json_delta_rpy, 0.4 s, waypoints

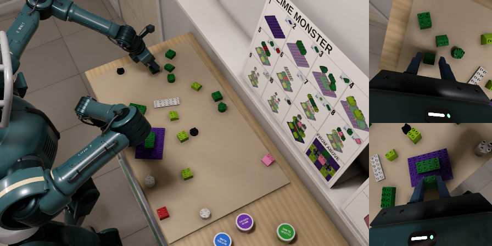R 383 5 56, 53 -31 -79, -50 -86 0, 30. L 584 286 59, 42 4 -91, 8 -100 0, 44. Base. Camera 241 -759 1242, 23 51 -83, 89 -45 -4

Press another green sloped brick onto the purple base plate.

{"right": {"position": {"x": 7.6, "y": -4.0, "z": -4.1}, "rotation": {"roll": 0.0, "pitch": 0.0, "yaw": 0.3}, "grip": 0.16}, "left": {"position": {"x": -0.9, "y": 0.2, "z": -8.0}, "rotation": {"roll": 0.1, "pitch": -0.1, "yaw": -1.0}}, "base": {"forward": 0.4, "left": 0.5, "turn_left": 0.0}}
